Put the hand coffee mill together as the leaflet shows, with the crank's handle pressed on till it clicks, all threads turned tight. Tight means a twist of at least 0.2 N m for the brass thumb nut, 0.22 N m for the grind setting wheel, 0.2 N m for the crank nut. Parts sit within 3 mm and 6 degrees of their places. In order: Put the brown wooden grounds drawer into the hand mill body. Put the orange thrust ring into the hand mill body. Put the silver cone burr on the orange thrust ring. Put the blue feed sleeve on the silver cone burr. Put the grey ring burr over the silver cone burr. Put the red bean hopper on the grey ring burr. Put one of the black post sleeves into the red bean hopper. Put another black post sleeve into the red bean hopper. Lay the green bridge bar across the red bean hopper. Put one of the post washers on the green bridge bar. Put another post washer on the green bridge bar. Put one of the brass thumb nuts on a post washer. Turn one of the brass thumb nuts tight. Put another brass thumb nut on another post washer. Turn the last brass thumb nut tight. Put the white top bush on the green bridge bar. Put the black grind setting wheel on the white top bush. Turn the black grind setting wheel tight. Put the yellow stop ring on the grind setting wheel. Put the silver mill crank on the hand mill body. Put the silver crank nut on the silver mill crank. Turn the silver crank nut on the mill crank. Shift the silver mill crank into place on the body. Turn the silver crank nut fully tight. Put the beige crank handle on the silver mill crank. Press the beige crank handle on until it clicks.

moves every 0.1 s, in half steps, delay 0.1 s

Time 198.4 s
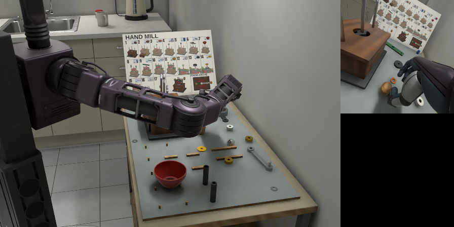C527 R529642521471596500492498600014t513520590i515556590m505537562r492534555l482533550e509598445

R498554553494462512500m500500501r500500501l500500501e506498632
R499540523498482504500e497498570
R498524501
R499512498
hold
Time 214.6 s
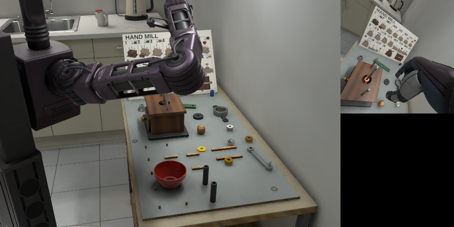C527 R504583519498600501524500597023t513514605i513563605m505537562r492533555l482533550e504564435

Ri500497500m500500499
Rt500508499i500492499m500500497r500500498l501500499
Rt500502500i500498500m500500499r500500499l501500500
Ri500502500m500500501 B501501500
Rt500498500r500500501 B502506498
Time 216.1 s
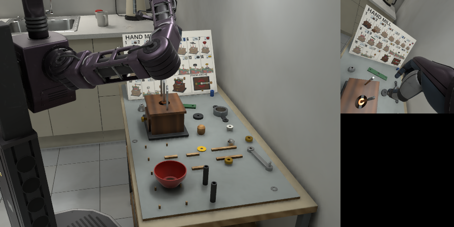C527 R495582544500600500534500594018t513518604i513560605m505537562r492533556l482533550e486563463

B529563479
B530566478
B530567477
B531569477
B532570477
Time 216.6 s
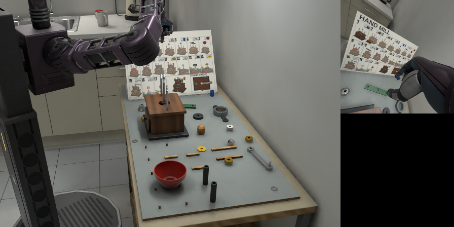C527 R487583571500600500541500591018t513518604i513560605m505537562r492533556l482533550e472563491

B531569477
B531567477
B530566478
B529564479
B527561479
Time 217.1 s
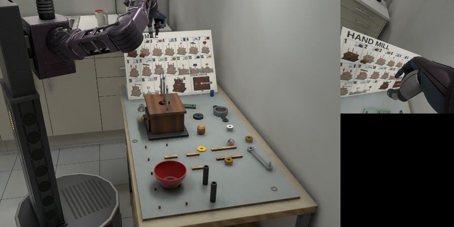C527 R482583600500600500548500588018t513518604i513560605m505537562r492533556l482533550e460563521

B526557481
B524553482
B521548484
B519543486
B517538488
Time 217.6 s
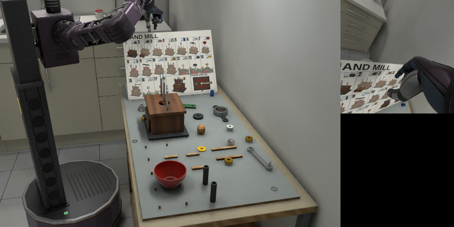C527 R479583622500600500553500585018t513518604i513560605m505537562r492533556l482533550e454563540

B514532489
B511525491
B508519494
B505512496
hold
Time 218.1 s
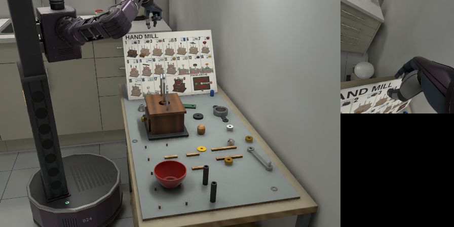C527 R478583635500600500556500583018t513518604i513560605m505537562r492533556l482533550e450563555

hold
hold
hold
hold
R494510480504508502500
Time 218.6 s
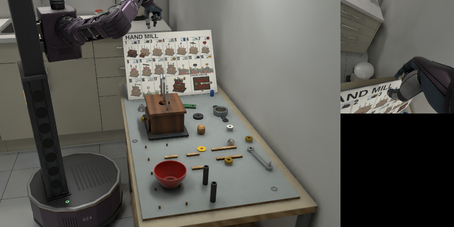C527 R478583634500600500557500582018t513518604i513560605m505537562r492533556l482533550e450563555

R490522451508516504500
R485534418512526506500
R481542403513532508500
R480546394514536510500
R479548393514536510500
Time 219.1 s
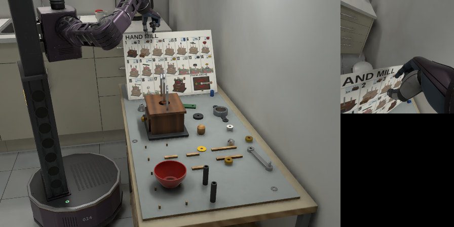C527 R476588622497600507568497573018t513518604i513560605m505537562r492533556l482533550e440573544

R479548393515534511500
R479548396515534511500
R480548394515536511500e378550465
R480548394514536510500e372526474
R480552394512534511500e370502481
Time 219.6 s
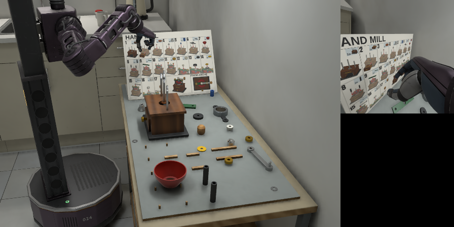C527 R471601593492597524589496546018t513518604i513560605m505537562r492533556l482533550e409591530

R481558399511534509500e379500491
R484572411510530508500
R486586424509526506500
R491602448508518504500
R493612466505512504500e458530510
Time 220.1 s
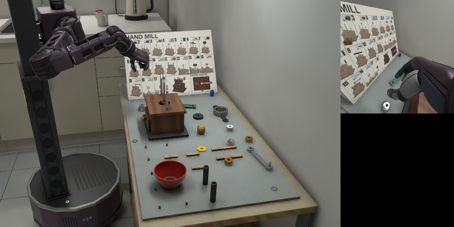C527 R467618571493593535597499523018t513518604i513560605m505537562r492533556l482533550e385594530

R499614484502506503500e479530508
R499608496e492526506
R501586502e498520504
R500560503
R501530502499502498500
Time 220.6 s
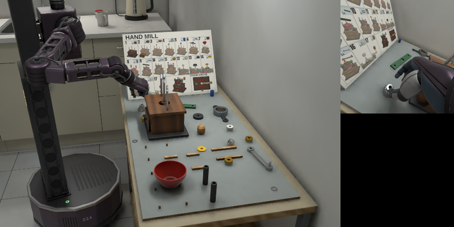C527 R467643568492592537598500519018t513518604i513560605m505537562r492533556l482533550e383600531

hold
hold
hold
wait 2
R502500503
hold
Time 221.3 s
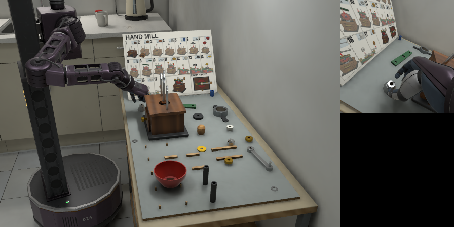C527 R467645568493593537598500518018t513518604i513560605m505537562r492533556l482533550e383600531

R502498503
R502498503
hold
hold
R506510508
R511520512
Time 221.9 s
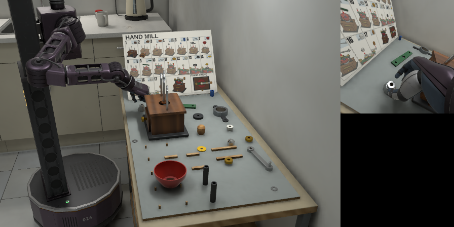C527 R467645568493593537598500518018t513518604i513560605m505537562r492533556l482533550e383600531

R510528510
R506528505
R502520503
hold
hold
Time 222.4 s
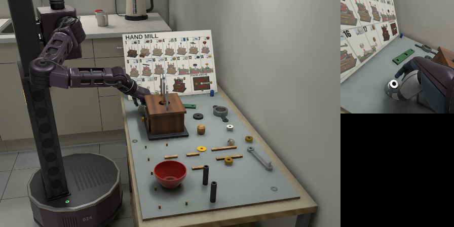C527 R469651570493593537598500518018t513518604i513560605m505537562r492533556l482533550e386601531

Rt500505500i500496500
hold
Rt500505500i500496500
Rt500504500i500496500
Rt500504500i500496500
